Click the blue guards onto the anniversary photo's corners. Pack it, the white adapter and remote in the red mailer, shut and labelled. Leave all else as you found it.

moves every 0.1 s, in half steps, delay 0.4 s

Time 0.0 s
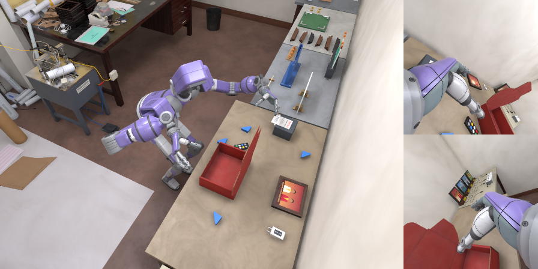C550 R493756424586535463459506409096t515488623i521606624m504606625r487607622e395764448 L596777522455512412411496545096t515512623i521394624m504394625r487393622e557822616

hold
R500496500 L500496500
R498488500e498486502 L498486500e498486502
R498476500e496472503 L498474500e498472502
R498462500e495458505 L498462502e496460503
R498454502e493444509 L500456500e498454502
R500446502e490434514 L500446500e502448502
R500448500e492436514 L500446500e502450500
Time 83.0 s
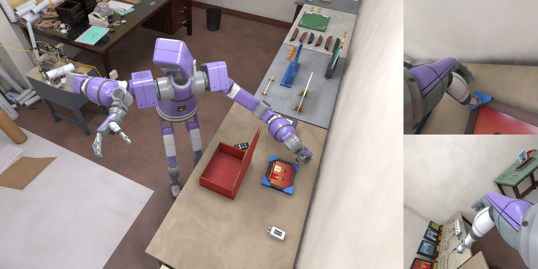C550 R419708399544535417411506455096t515488623i521606624m504606625r487607622e358703489 L640809452499600499405499468052t519492626i524425625m506425625r490460566e587771514

hold
Lt499499500
L500504502
L502520502
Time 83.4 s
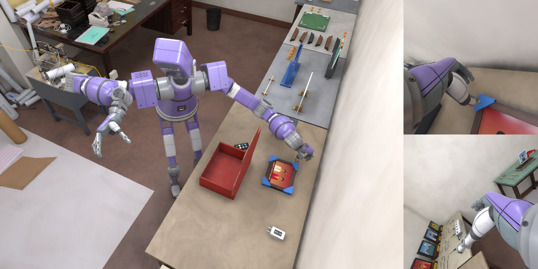C550 R418708399544535417411506455096t515488623i521606624m504606625r487607622e358703489 L640805452500600500405500468043t516483624i524425625m506425625r490460566e588770513

L505538503
L504544501e496508503
L502536500
L498522500
L492512499
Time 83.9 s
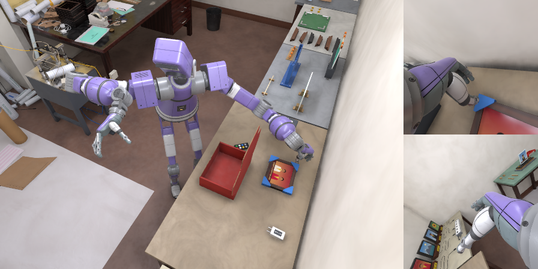C550 R418708399544535417411506455096t515488623i521606624m504606625r487607622e358703489 L640809452500600500405500468042t515482624i524425625m506425625r490460566e587771514

L492518499
L494526499
L496534501502500502500
L496542501t500504501
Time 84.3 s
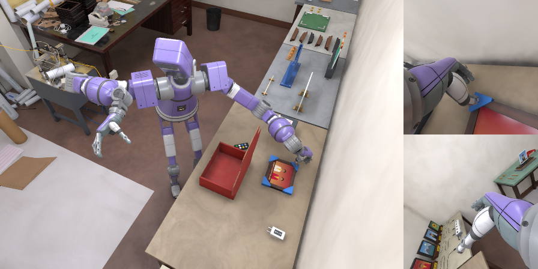C550 R418708399544535417411506455096t515488623i521606624m504606625r487607622e358703489 L640813452500600499405500468040t515480624i524425625m506425625r490460566e587772514

L498542500
Lt501505502
Lt501506502
L496542503
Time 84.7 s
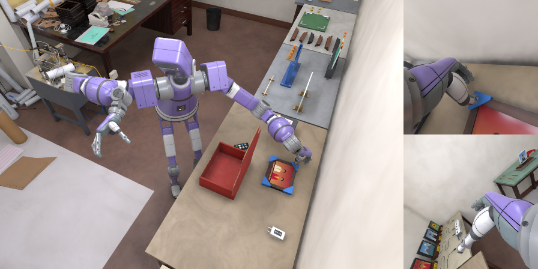C550 R418708400545535417411507455096t515488623i521606624m504606625r487607622e358703489 L640813452500600498405499467038t514479623i524425625m506425625r490460566e587772514

Lt502506502
L496540501t502507502
L496526501
L498510500t501508503
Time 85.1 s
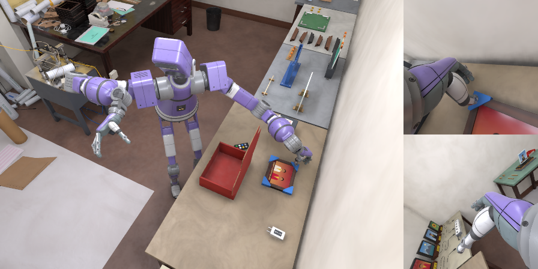C550 R418708400545535417411507455096t515488623i521606624m504606625r487607622e358703489 L640813452499600497405498468039t514479623i524425625m506425625r490460566e587772514

L498488500
L498468500
L500456500t500502500
L502462502t500496498
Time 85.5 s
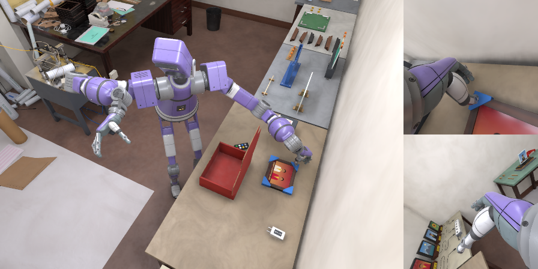C550 R418708399544535417411506455096t515488623i521606624m504606625r487607622e358703489 L640813452498600498405498468040t516480624i524425625m506425625r490460566e587772514

L502482502t500495498
hold
L500500500
hold
